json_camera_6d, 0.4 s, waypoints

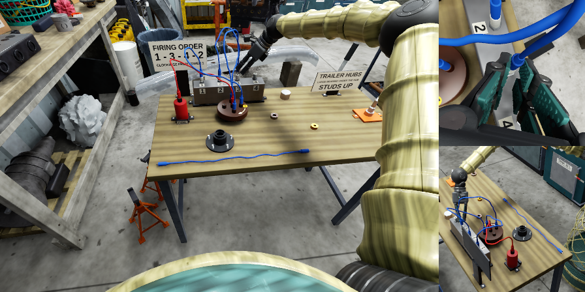R 110 -374 974, -52 41 75, 41 -65 64, 15. Base. Camera 619, 0 -69 -72
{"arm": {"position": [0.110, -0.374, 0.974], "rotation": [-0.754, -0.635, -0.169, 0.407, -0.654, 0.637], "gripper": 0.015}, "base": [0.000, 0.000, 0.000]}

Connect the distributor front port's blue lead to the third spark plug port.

{"arm": {"position": [0.110, -0.359, 0.989], "rotation": [-0.760, -0.630, -0.162, 0.408, -0.656, 0.635], "gripper": 0.000}, "base": [0.000, 0.000, 0.000]}
